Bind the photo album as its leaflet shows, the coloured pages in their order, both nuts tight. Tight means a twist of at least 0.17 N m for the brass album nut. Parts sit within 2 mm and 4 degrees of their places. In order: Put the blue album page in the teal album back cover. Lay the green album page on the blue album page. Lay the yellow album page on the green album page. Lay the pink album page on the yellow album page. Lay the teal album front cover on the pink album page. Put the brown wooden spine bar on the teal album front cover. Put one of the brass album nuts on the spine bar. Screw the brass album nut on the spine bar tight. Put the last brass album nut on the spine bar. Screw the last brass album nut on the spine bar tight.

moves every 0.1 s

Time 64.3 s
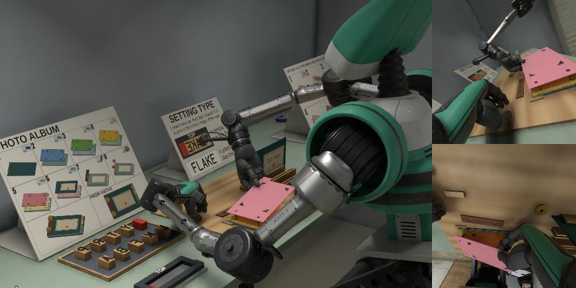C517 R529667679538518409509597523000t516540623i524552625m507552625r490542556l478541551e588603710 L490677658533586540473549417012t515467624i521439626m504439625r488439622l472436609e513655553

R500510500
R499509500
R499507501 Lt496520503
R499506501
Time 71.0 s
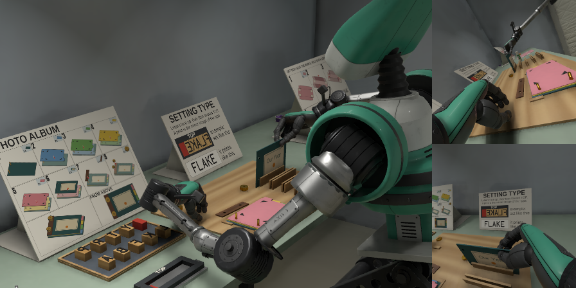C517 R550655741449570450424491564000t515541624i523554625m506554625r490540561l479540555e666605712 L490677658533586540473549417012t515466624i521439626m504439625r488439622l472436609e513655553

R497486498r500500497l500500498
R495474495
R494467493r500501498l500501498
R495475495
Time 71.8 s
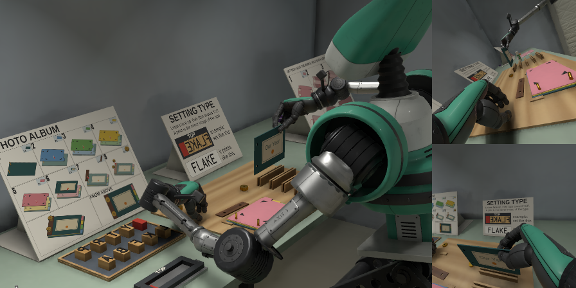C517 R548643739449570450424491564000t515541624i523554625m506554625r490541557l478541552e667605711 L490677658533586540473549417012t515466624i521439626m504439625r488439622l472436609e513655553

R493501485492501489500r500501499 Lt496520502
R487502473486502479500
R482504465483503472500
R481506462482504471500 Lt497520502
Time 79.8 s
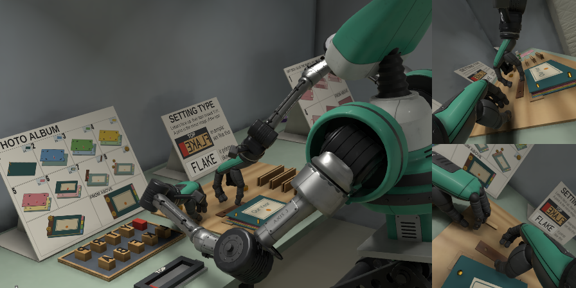C517 R510674674504600497423506564035t515522624i523572625m506572625r490541566l479539560e587580704 L490677657533586540473549417012t515466624i521439626m504439625r488439622l472436609e513655553

R504492492500466498500
R506491487500465498500
R511490479499464498500 Lt496520502
R516490472499464497500
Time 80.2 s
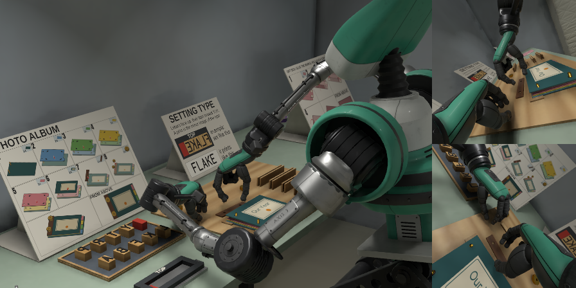C517 R513670668509600500402509515034t515522624i523572625m506571625r490541566l479539560e594579709 L490677658533586540473549417012t515466624i521439626m504439625r488439622l472436609e513655553

R519491469499465497500
R519493469499465497500e506492500
R519497471500465498500
R518502474500467498500
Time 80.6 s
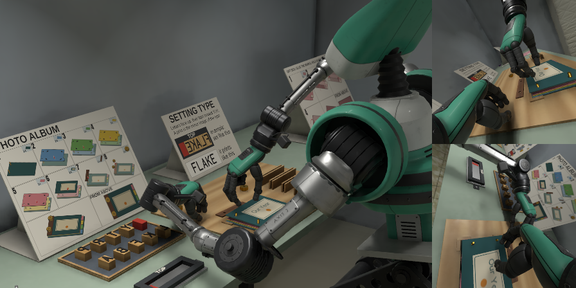C517 R521667656511599506407512466034t515522624i523572625m506571625r490541566l479539560e597576709 L490677658533586540473549417012t515466624i521439626m504439625r488439622l472436609e513654553

R513508481499475498500
R508512488499484498500
R503514494
R501514498500497499500 Lt497520502
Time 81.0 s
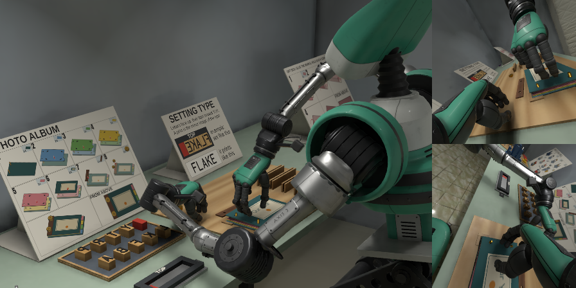C517 R526671650511599508419514444034t515522624i523572625m506571625r490541566l479539560e596580710 L490677658533586540473549417012t515466624i521439626m504439625r488439622l472436609e513654553

R500512501
R499509501500500500500
R499503501
R499495500e501496500
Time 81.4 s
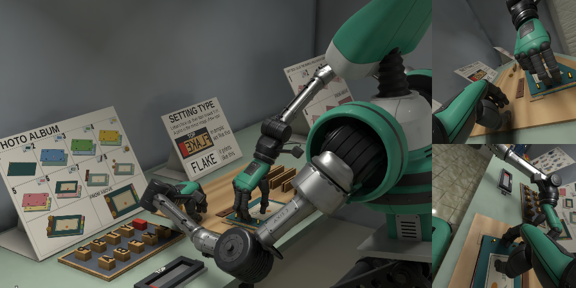C517 R526674650511599508419514443034t515522624i523571625m506571625r490541566l479539560e594582710 L490677658533586540473549417012t515466623i521439626m504439625r488439622l472436609e513654553

R499484500e505490499
R499476500e508489500
R499481500e507493501
R500492500e503496500
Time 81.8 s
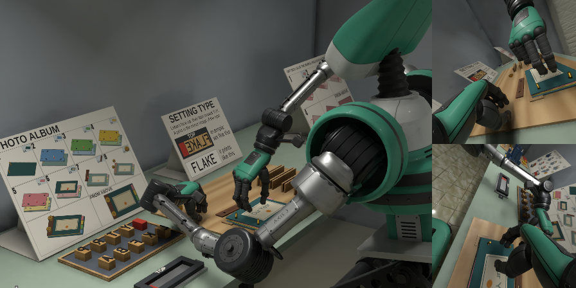C517 R526667650511599508419514443034t515522624i523571625m506571625r490541566l479539560e597578710 L490677657533586540473549417012t515466623i521439626m504439625r488439622l472436609e513655553

hold
hold
hold
hold
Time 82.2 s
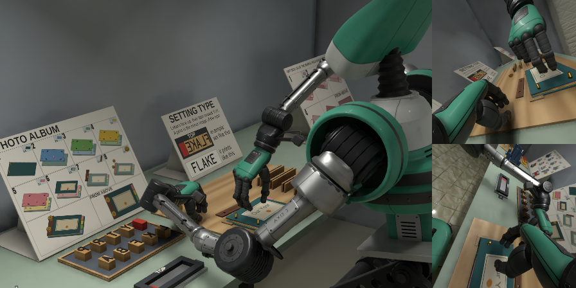C517 R526667650511599508419514443034t515522624i523571625m506571625r490541566l479539560e597578710 L490677658533586540473549417012t515467623i521439626m504439625r488439622l472436609e513654553

R493502510500514502500
R487504519500527504500 Lt497519503
R485504523500534505500
R485505523500535505500
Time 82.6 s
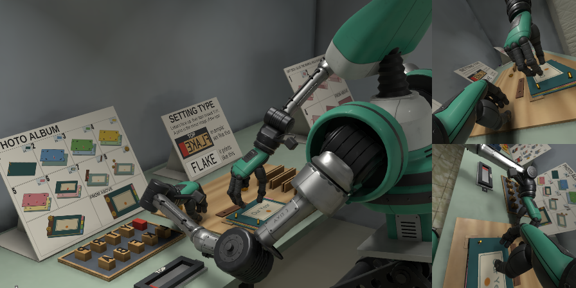C517 R522668656509599505405510470034t515522624i523571625m506571625r490541566l479539560e597576709 L490677658533586540473549417012t515466624i521439626m504439625r488439622l472436609e513654553

R484505524500535505500
R484505524500535505500
R484504524501535505500e490511499
R485505523501535505500e486507496
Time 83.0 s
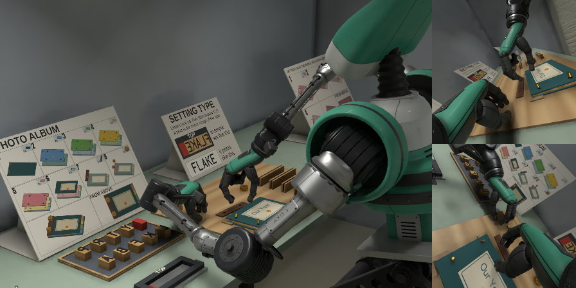C517 R516669665504600502402504518034t515522624i523571625m506571625r490541566l479539560e596580710 L490677658533586540473549417012t515466624i521439626m504439625r488439622l472436609e513655553

R485505522501534505500e484507493
R486506521501532505500
R489508517501526504500
R494512511501519503500
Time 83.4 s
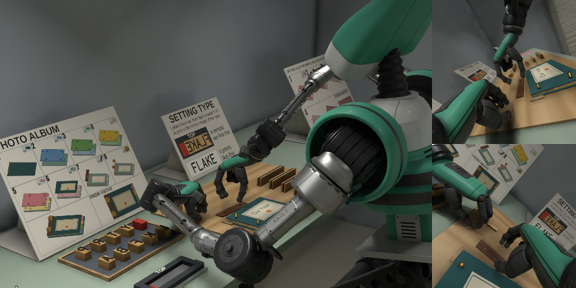C517 R510672673498600502418497558034t515522624i523571625m506571625r490541566l479539560e590584708 L490677657533586540473549417012t515466624i521439626m504439625r488439622l472436609e513655553

R496508506501510502500
hold
hold
hold
R500507498
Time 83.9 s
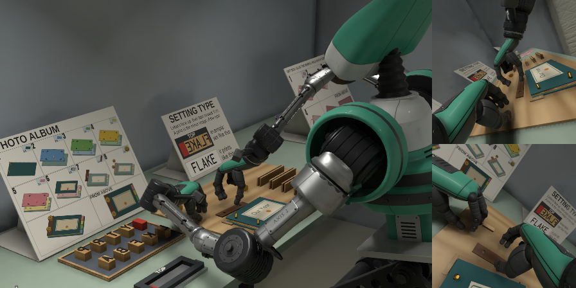C517 R510674675496600503424495565034t515522624i523571625m506571625r490541566l479539560e588586707 L490677657533586540473549417012t515466624i521439626m504439625r488439622l472436609e513655553

R501512497
R501512498 Lt497519503
R499507500
R495504504e498498498
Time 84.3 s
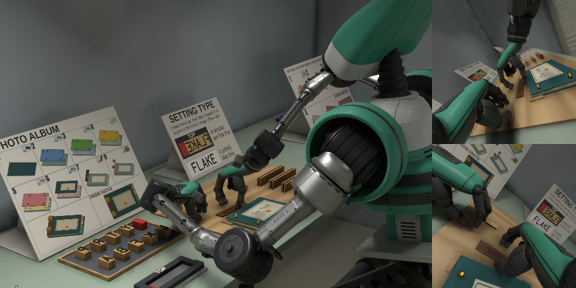C517 R510677674496600503424495565034t515522624i523571625m506571625r490541566l479539560e586588707 L490677657533586540473549417012t515466624i521439626m504439625r488439622l472436609e513655553

R492502507e498498498
R489501509
R489501509
R491496507
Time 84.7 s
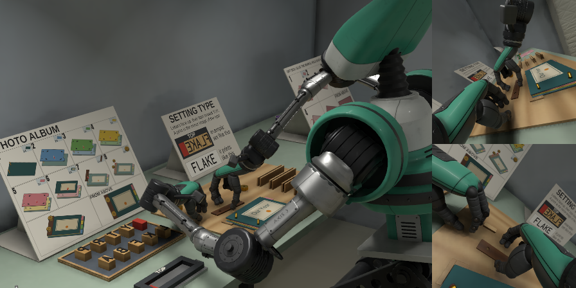C517 R507678676496600503424495565034t515522624i523571625m506571625r490541566l479539560e585588706 L490677657533586540473549417012t515466624i521439626m504439625r488439622l472436609e513655553

R494491505t500501500
R498482502
R500476500
R501482499 Lt496519502
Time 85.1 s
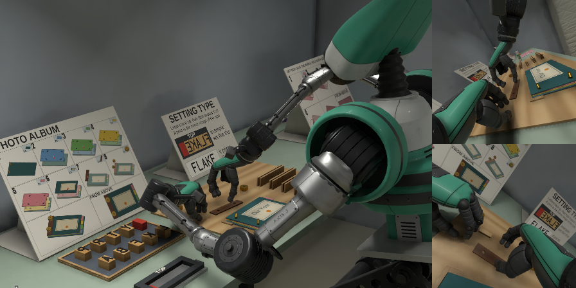C517 R505672678496600503424495565034t515522624i523571625m506571625r490541566l479539560e587586707 L490677657533586540473549417012t515466624i521439626m504439625r488439622l472436609e513655553

R500492500
R499500501499500499500 Lt496520502
Re499496498
hold
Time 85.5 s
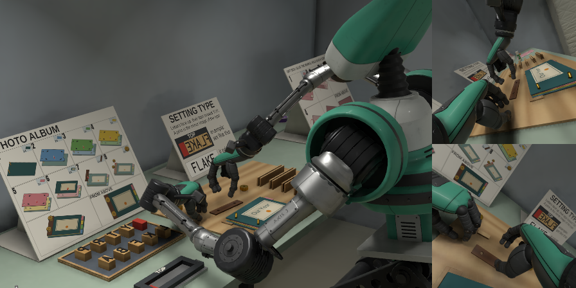C517 R505670678497600502424496565034t515522624i523571625m506571625r490541566l479539560e588584707 L490677657533586540473549417012t515466624i521439626m504439625r488439622l472436609e513655553

hold
hold
Rt500496501i500505502m500496498
Rt500486502i498516503m499483486
Rt500474501i495525501m499473467
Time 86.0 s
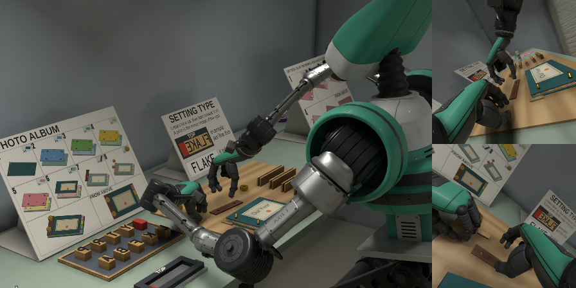C517 R505669678497600502424496565039t515517625i523578627m506564621r490541566l479539560e588584706 L490677657533586540473549417012t515466624i521439626m504439625r488439622l472436609e513655553

Rt500471498i493524498m500478459
Rt500479497i494518496m501490469
Rm501500483
Rm501500493
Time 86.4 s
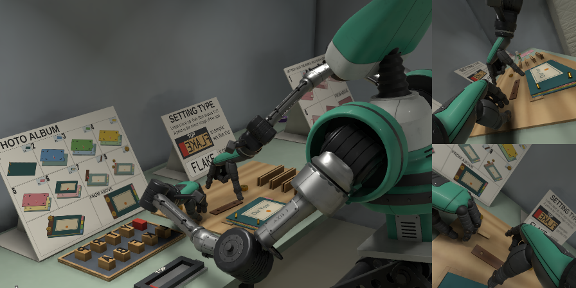C517 R505670678497600502424496565070t515489623i516604624m506543579r490541566l479539560e588584706 L490677657533586540473549417012t515466624i521439626m504439625r488439622l472436609e513655553

Rm500500496
Rm500500498
hold
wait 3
R500501500t500509502i500491502
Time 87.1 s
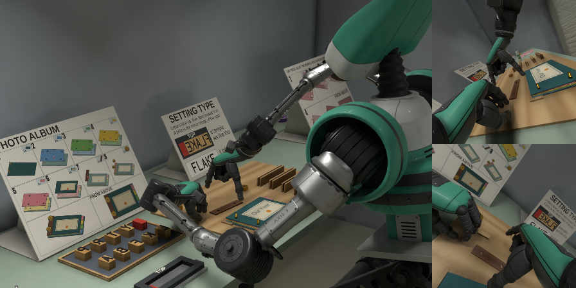C517 R505670678497600502424496565071t515488623i515605624m506544575r490541566l479539560e588584706 L490677657533586540473549417012t515466624i521439626m504439625r488439622l472436609e513655553

Rt500515502i500485502
R500502500499501499500t500516499i500484497
Rt500512494i500488492
R499502500t500511487i500489485
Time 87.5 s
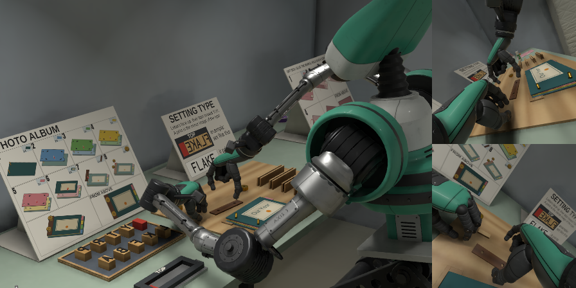C517 R506670678498600501424497565042t515507621i516585619m506544575r490541566l479539560e588584707 L490677657533586540473549417012t515466624i521439626m504439625r488439622l472436609e513655553

R499502501500500499500t501510485i501489486
R500503501499501499500t501510488i501490491
R500503500499501499500t500506494i500497497
R500502500i500497499
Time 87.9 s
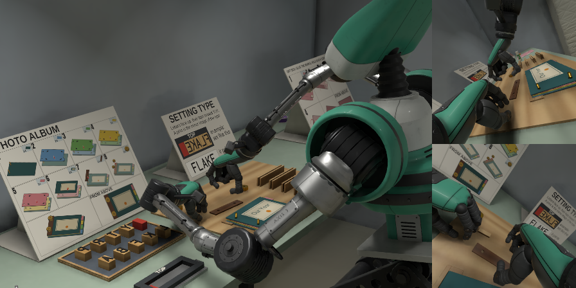C517 R506671678499600501425499566026t516518607i516575608m506544575r490541566l479539560e588584707 L490677657533586540473549417012t515466624i521439626m504439625r488439622l472436609e513655553

R499502500500500499500t500503499i500499499
R500503500499501499500t500504499i501495499m500500499r500500499l500500499
R500504500t500501500i500498500m500500499r500499500l500501500
R500505501t500501500i500498500 Lt497521503
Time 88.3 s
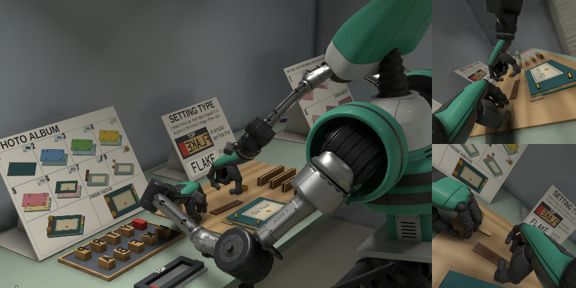C517 R506672677499600500425500567021t516521606i517571607m506544574r490540566l479539559e587585707 L490677657533586540473549417012t515466624i521439626m504439625r488439622l472436609e513655553

R500506500500500499500t501506499i501494499m500500498r500500498l500500498
R500507500t501501500i500500501m500500501r500501500l500499500
R500508500m500500501r500500501
R500508500t500498501i499504501l500500501 Lt497520502
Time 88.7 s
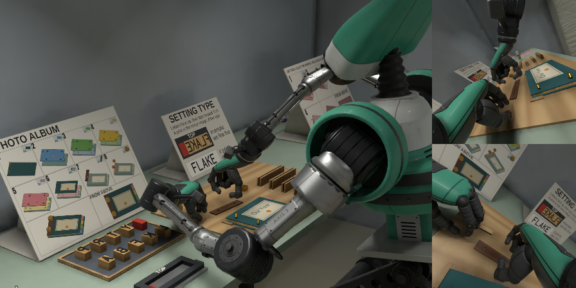C517 R507674677500600500425500567019t517523606i517570608m506544574r490540566l479539559e587586706 L490677657533586540473549417012t515466625i521439626m504439625r488439622l472436609e513655553

R499508500
R499508500
R500508500
Lt496521502
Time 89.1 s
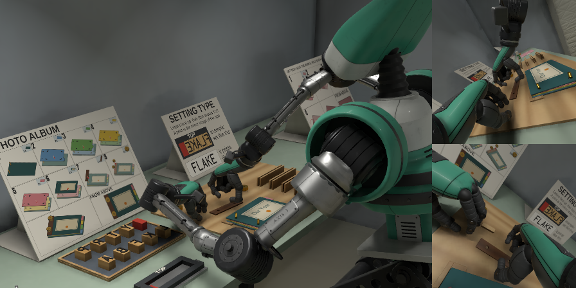C517 R507677677500600500425500567020t517522607i517572608m506544574r490540566l478539559e586588706 L490677657533586540473549417012t515466624i521439626m504439625r488439622l472436609e513655553

hold
R499500500
hold
R499501500
R499504500
R499508500
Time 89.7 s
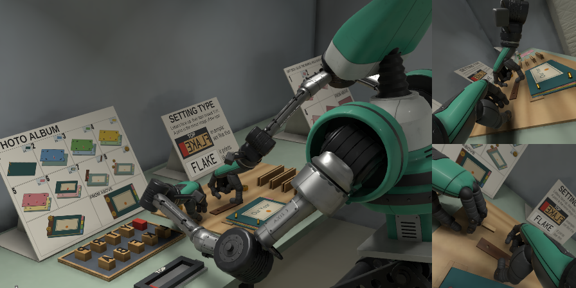C517 R507678677500600500425500567020t517522607i517572608m506544574r490540566l478539559e586589706 L490677657533586540473549417012t515466624i521439626m504439625r488439622l472436609e513655553

R499511500 Lt496521502
R500512500 Lt496521501
R500511500
R499507501
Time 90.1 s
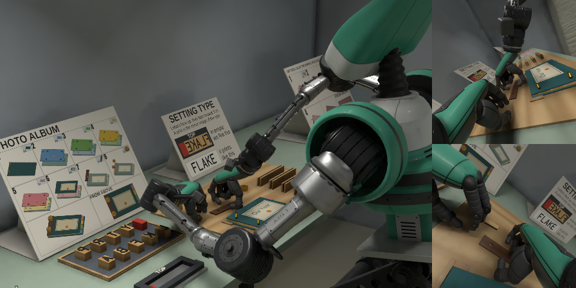C517 R507683677500600500425500567020t517522607i517572608m506544574r490540566l478539559e585591706 L490677658533586540473549417013t515467623i521439626m504439625r488439622l472436609e513655553

R499504501
hold
Lt497519503
hold
Rt500503500i500497500
Rt501505500i501495500
Lt497519503
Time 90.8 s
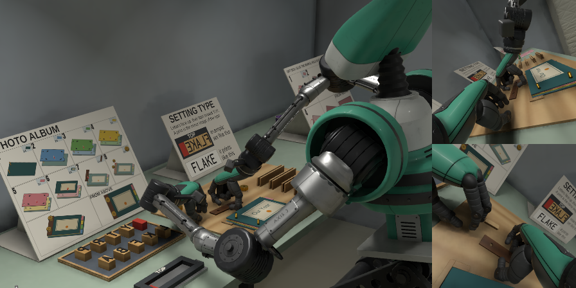C517 R507683677500600500425500567016t517525607i517569608m506544574r490540566l478539559e585592706 L490677658533586540473549417013t515467623i521439626m504439625r488439622l472436609e513655553

Ri500495500
Ri500495500
Rt500502499 Lt497518504
R499501500t500503499i501495500
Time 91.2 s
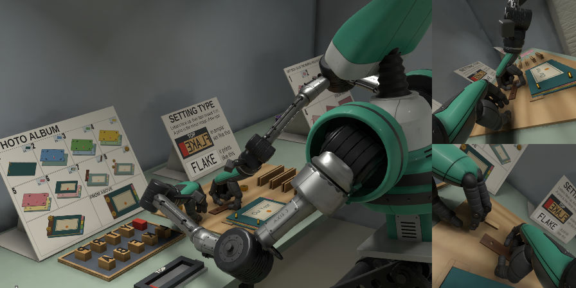C517 R507683677500600500425500567011t518528607i518564608m506544574r490540566l478539559e585592706 L490677658533586540473549417012t515466623i521439626m504439625r488439622l472436609e513655553

Rt499500500i500499500
Rt500501499i501498499m500500499r500501499
Rt500503499i500497498m500500497r500500497l501500497 Lt497519502
hold
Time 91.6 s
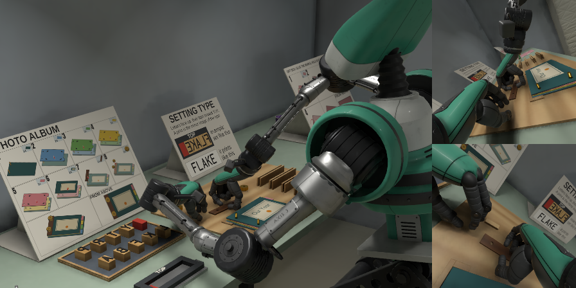C517 R507683677500600500425500567010t518528606i518563608m506544573r490540565l479539559e585592706 L490677657533586540473549417011t515466625i521439626m504439625r488439622l472436609e513655553

R499497500t500504499i500495499m500500497r500500497e500495499
R499493500t500503499m500500497r500500497l501500498e501492499 Lt497520502
R499491500i501495498m500500497r500500497l500500498
R499490501
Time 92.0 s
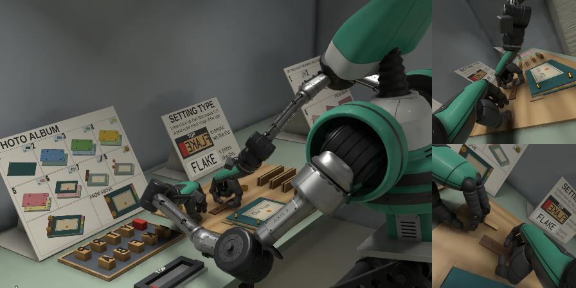C517 R507681677500600500425500567010t518529607i518563608m506544569r490540561l479539555e585590706 L490677657533586540473549417012t515466624i521439626m504439625r488439622l472436609e513654553

R499487501m500500497r500500497l500501498
R499486500
R499490500
Rm500501498r499501499l500501499
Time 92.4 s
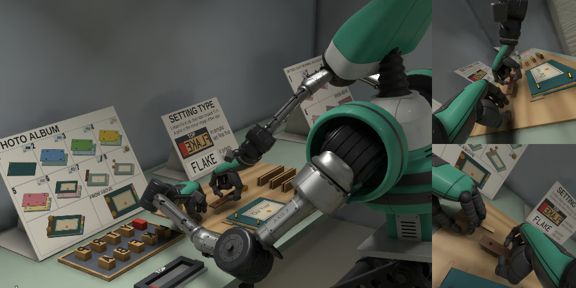C517 R507676677500600500425500567010t518529607i518563608m506544566r491540559l479540553e586587706 L490677657533586540473549417012t515466624i521439626m504439625r488439622l472436609e513654553

hold
hold
R503496497499486500500r500502499 Lt496520502
R507491494498473500500e524489513
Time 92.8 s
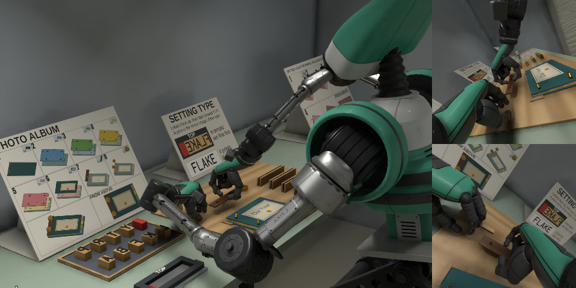C517 R507675676500600499421501562010t518529607i518563608m506545564r490541558l478541553e588587707 L490677657533586540473549417012t515466624i521439626m504439625r488439622l472436609e513654553

R510487492498466500500e529486514
R510487488497466499500e527488512
R510486482497466499500e521490508
R511485477497466500500e519495508
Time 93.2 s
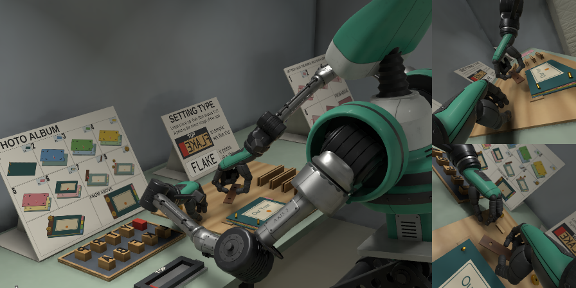C517 R512670671502600497402503519010t518529607i518563608m506545564r490542557l478541552e598582712 L490677658533586540473549417012t515466624i521439626m504439625r488439622l472436609e513654553

R512484474497466500500e516498507
R512486472497466500500e511499504 Le500503499
R510490472497466499500
R508497473497466499500
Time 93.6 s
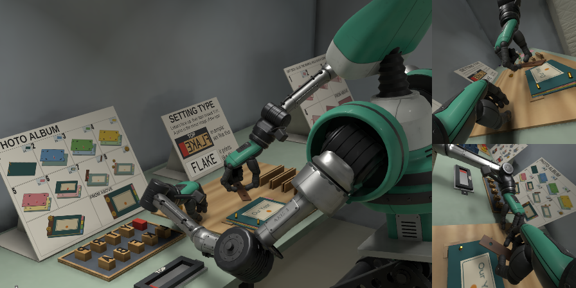C517 R517665660504600495404503472010t518529607i518563608m506545564r490542557l478541552e602581714 L490677657533586540473549417012t515466624i521439626m504439625r488439622l472436609e513654553

R505503475497466499500
R504511476497466499500
R503516478497469499500
R501517481497473500500 Lt497520502
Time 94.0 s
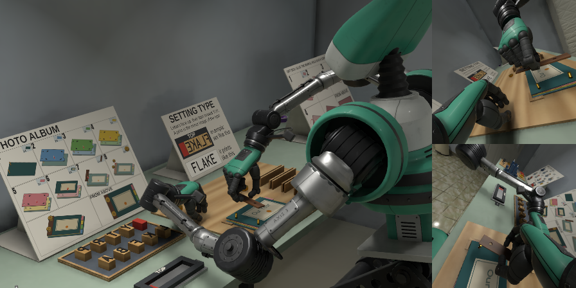C517 R519667650508600495427502432010t518529607i518563608m506545564r490542557l478541552e598592715 L490677657533586540473549417012t515466624i521439626m504439625r488439622l472436609e513654553

R500516487498481500500
R500514492499488500500
R500509497
R500504499
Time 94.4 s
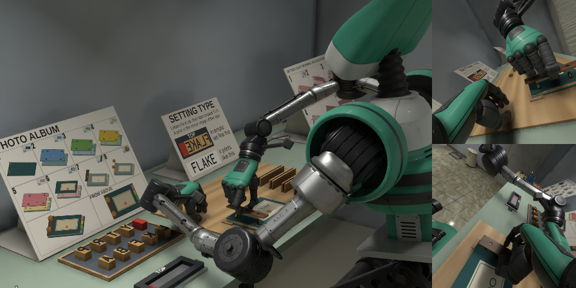C517 R520673646509599495442501419010t518529607i518563608m506545564r490542557l478541552e595599714 L490677658533586540473549417012t515466623i521439626m504439625r488439622l472436609e513654553

hold
hold
R499504502499499499500e498500499
R499507502499499498500e496503498
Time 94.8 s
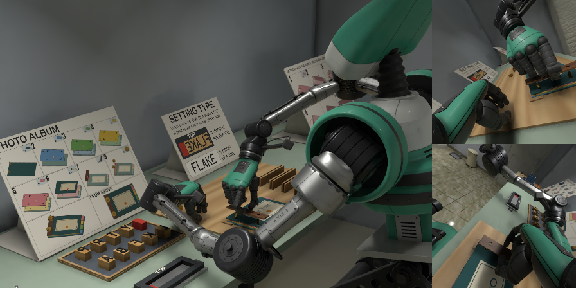C517 R520673646509599494442501419010t518529607i518563608m506545564r490542557l478541552e595599713 L490677658533586540473549417012t515466623i521439626m504439625r488439622l472436609e513654553

R499506502499499498500
R499504501
R499505501 Lt497519503
R500507500
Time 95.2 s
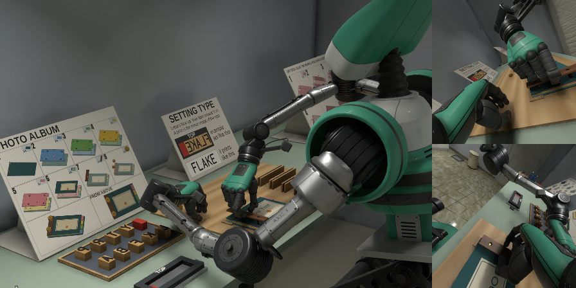C517 R520675647511599493443501418010t518529607i518563608m506545564r490542557l478541552e594601713 L490677658533586540473549417012t515466623i521439626m504439625r488439622l472436609e513654553

R500507500
R499507500
R499507500
R499506500
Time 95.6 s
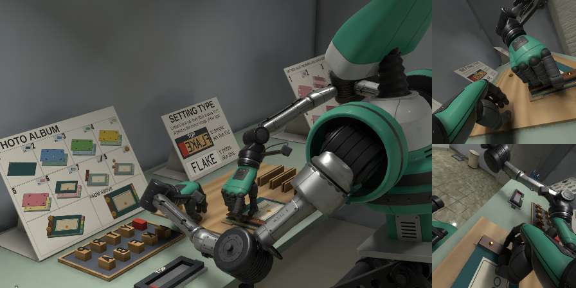C517 R520678647511599493443501418010t518529607i518563608m506545564r490542557l478541552e594603713 L490677657533586540473549417012t515466623i521439626m504439625r488439622l472436609e513654553

R499504501
hold
hold
Lt497519503
Rt500502499i500497499
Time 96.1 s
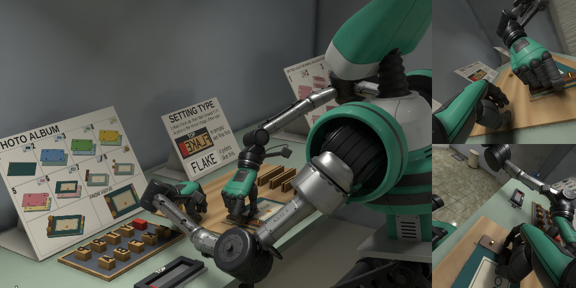C517 R520679647511599493443501418010t518529607i518563608m506545564r490542557l478541552e594603713 L490677657533586540473549417012t515466624i521439626m504439625r488439622l472436609e513654553

R499500500t500501500i500499500 Lt497518503
Rt500499500i500501500
Rt500498500i500502500
Rt500497500i500503500
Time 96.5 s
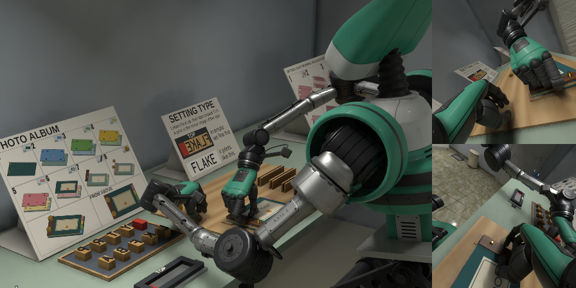C517 R520679647511599493443501418012t518527607i518564608m506545564r490542557l478541552e594603713 L490677657533586540473549417012t515466624i521439626m504439625r488439622l472436609e513654553

Rt499494500i499507500m500499504r500500502l500500502
Rt498490501i498512499m500500506r500500504l500500503
Rt497487505i498515504m500500506r500499504l500499503
Rt497486511i498517513m500500505
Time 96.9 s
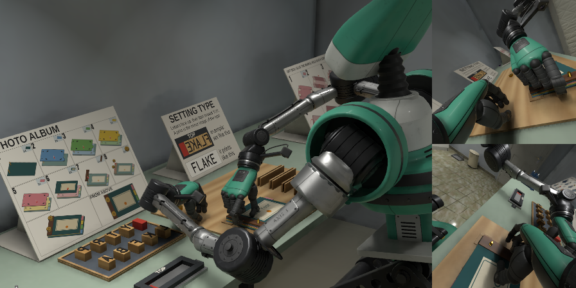C517 R520679647511599493443501418029t516517610i516579611m506544571r490542561l478540556e593603713 L490677657533586540473549417012t515466624i521439626m504439625r488439622l472436609e513654553

Rt499483515i499516516m500499504r500500502l500500502
Rt497474512i500516511r500500502l500500502 Lt497519503
Rt499470506i501514503r500500502 Lt497519503
Rt499466499i500511499r500500502l500500501
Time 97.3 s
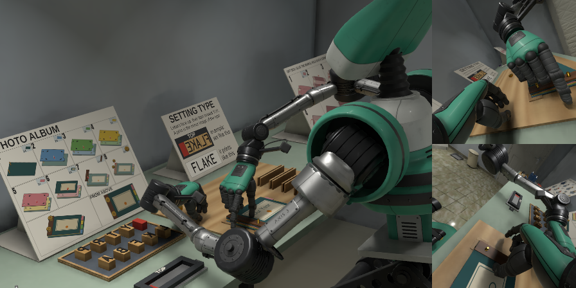C517 R519675645510599494442501418045t516512626i515601625m506543574r490541564l478540558e593601712 L490677657533586540473549417010t514465624i521439626m504439625r488439622l472436609e513654553

Rt500464494i500507499r500500502l501500501 Lt498520503
Rt501468492 Lt498521503
Rt501478492r500499501
Rl500499501 Lt497522502
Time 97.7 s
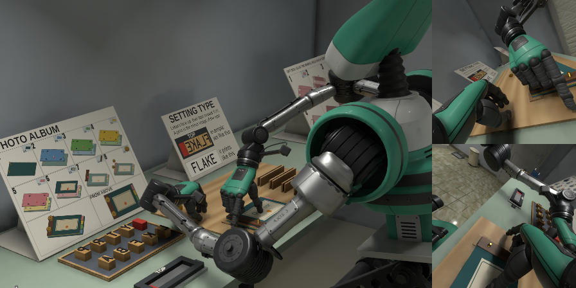C517 R520678647512599495443503418082t517477618i515606624m506543574r490541565l479540558e592602712 L490677657533586540473549417011t515465625i521439626m504439625r488439622l472436609e513655553

Rt502499499r500499501
Rt502504502
Rt501506503
Rt502508503
